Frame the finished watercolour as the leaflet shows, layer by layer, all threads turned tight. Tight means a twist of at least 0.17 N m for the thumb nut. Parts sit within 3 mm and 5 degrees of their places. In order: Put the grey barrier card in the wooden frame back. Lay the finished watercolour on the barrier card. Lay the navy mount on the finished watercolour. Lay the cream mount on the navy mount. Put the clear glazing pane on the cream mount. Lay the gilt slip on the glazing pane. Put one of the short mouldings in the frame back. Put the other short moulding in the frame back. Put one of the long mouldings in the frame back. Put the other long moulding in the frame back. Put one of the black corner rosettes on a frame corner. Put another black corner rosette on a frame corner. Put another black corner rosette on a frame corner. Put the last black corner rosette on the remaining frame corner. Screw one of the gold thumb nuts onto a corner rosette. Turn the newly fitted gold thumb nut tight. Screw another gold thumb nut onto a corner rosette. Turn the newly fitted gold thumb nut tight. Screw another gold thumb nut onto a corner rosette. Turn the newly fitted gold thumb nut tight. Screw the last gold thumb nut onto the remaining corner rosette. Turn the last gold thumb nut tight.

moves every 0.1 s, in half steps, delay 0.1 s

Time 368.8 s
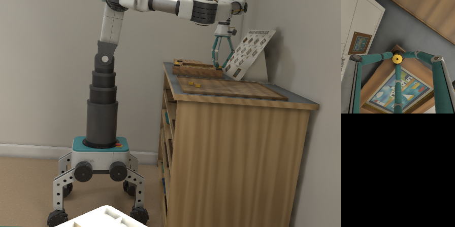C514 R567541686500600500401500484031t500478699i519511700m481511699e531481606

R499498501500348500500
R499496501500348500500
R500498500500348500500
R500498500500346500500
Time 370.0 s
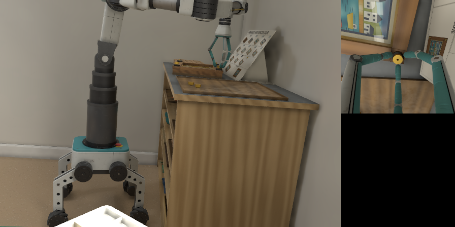C514 R568541687500600500595500469031t500478699i519511700m481511699e532477606

R497498503500348500500
R497498503500354500500
R497496503500396500500
R497496503500444500500
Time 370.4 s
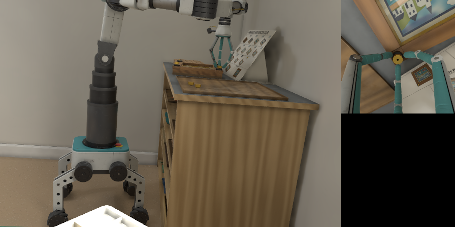C514 R568541687500600500585500553031t500478699i519511700m481511699e532476606

hold
hold
hold
hold
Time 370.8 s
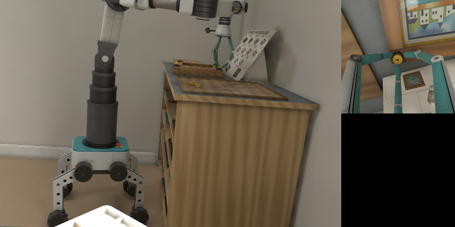C514 R568541687500600500570500572031t500478699i519511700m481511699e532476606

hold
R497500500
hold
hold
R499498501
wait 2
Rt500505500i495497500m504498500
hold
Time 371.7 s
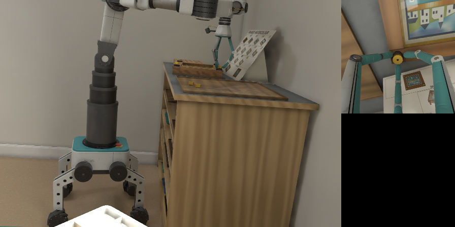C514 R568541687500600500570500572031t500478699i519511700m481511699e532476606

Rt500505500
Rt500505500i495497500m504498500
Rt500499500i495497500m504498500
Rt500499500i499499500
Rt500505498i494496497m504497498
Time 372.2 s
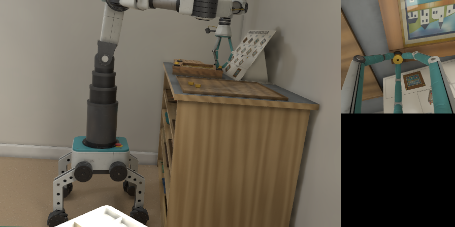C514 R568541687500600500570500572021t500482700i514508701m486509700e532476606

Rt500511497i488493495m510494496
Rt500515496i483490493m515491494
Rm515491494
R499496501500526500500t500513496
R499496501500572500500
R499496501500616500500
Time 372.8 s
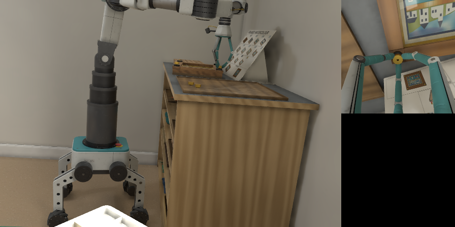C514 R568541687500600500574500567018t500484699i513508700m487509699e532476606

R499498501499640499500
R497498500499648499500e499500496
R497496500500650500500
R499496499500650500500
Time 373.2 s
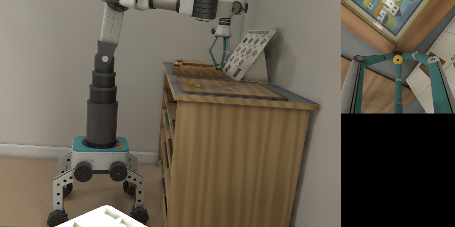C514 R568542687500600500600500495018t500484699i513508700m487509699e532477606

R499496499500650500500
R497496500500650500500
R496496498500650497500
R496496498500652497500
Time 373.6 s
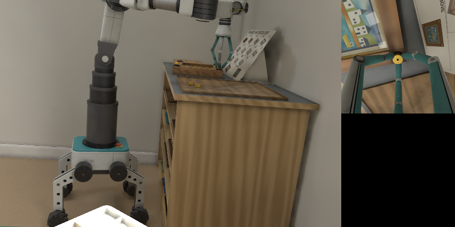C514 R568541686500600500560500420018t500484699i513508700m487509699e532478606

R494496500499652499500
R496496501500652500500i483492494m513490495
R496496501500650500500
R496496501500650500500
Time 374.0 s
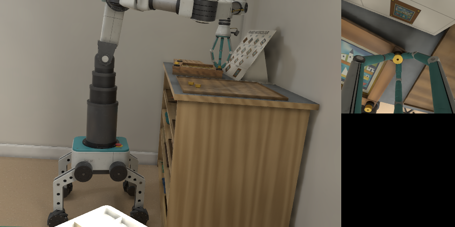C514 R568542686500600500477500403018t500484699i513507700m488509699e531479606

R496496501500650500500
R496496501500624500500
R496496501500578500500
Ri482493493m512488494
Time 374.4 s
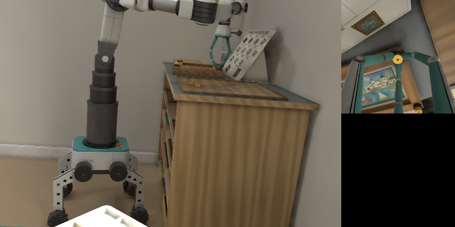C514 R568541686500600500414500448018t500484699i513507700m488509699e531481606

hold
hold
hold
Ri481495493m511488494
hold
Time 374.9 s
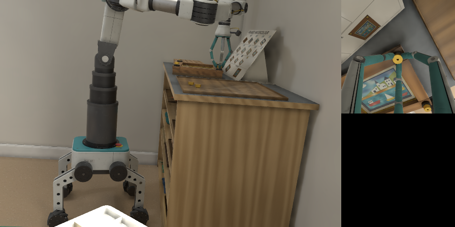C514 R568542686500600500410500456018t500483699i513507700m488509699e531481606

hold
hold
R496498501500496500500t500507498i490497497m506493498
R496498501500492500500t500501500i499500500m501499500
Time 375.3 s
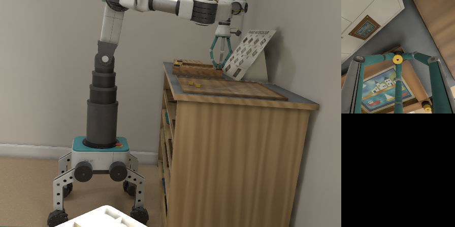C514 R568542686500600500410500456018t500484699i513507700m488509699e531481606

R497498500500484500500t500499500i501500500m499500500
R499498501500478500500t500499500i501501500m499501500
Rt500498500i502501500m498501500
R499498501500490500500t500498500i502501500m498502500
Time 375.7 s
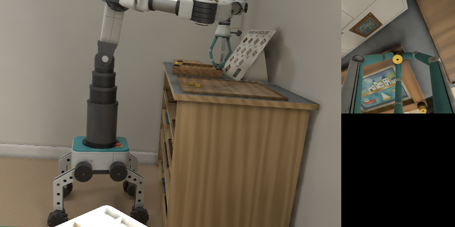C514 R568542686500600500415500448022t500481700i515508700m486510699e531481606

Rt500496500i505503500m496502500
Rt500498500m496501500
hold
Rm498500500
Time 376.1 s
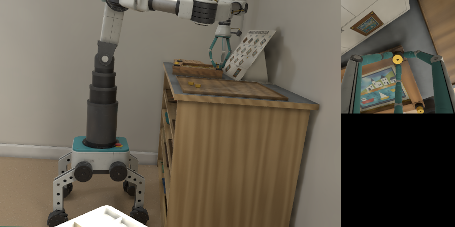C514 R568542686500600500416500445031t500478700i519511700m482511699e531481606

Rt500506499i495497499m504497500
Rm504497500
Rt500505500i495497500
Rt500501500i499500500
Rt500507498i492495497m509495497
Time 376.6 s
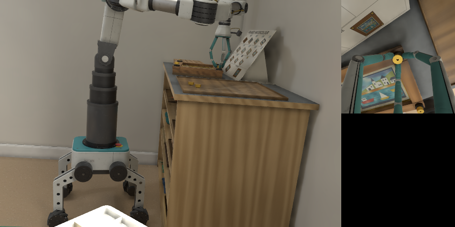C514 R568542686500600500416500445022t500482700i515509700m485509699e531481606

Rt500516494i480489492m520488492
Rt500525490i471483486m529483486
hold
R496496501500508500500t500523491i474483487
R496496501500524500500
R496496501500538500500m526482487
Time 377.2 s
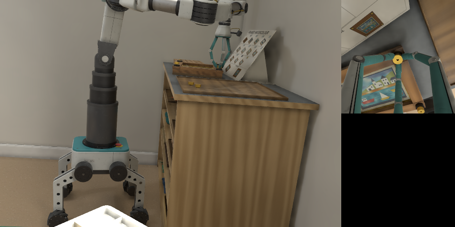C514 R568542686500600500415500447017t500484698i512508698m488508698e531481606

R496496501499546499500
R497496503499548499500
R499496501500550500500i471486486m522480487
R499496501500550500500
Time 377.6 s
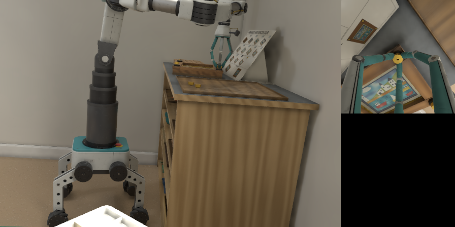C514 R568542687500600500405500470017t500484698i515505699m491510698e531481606

R497496500500550500500i469488486m520478488
R497496500500544500500
R497496500500534500500
R497496500500524500500m520477488
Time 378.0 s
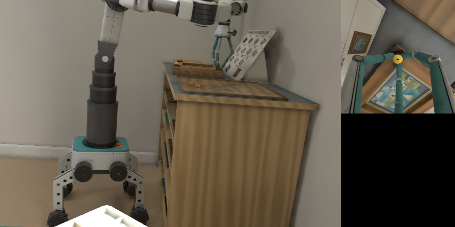C514 R568542687500600500400500497017t500484698i514506698m490509698e531482606

R497496500500518500500
R497496500500518500500
R497496500500518500500i469489486m519476487
R497496500500518500500
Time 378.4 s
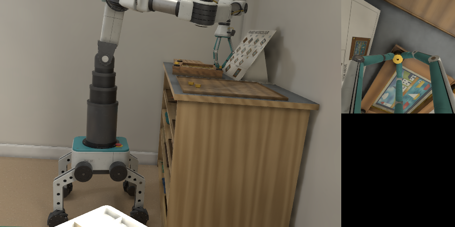C514 R568542687500600500400500509017t500484698i514506698m490509698e531482606

R497496500500516500500m519475487
R497496500500516500500
R497496500500516500500
R497498500500500500500t501523491i470489487m519474487
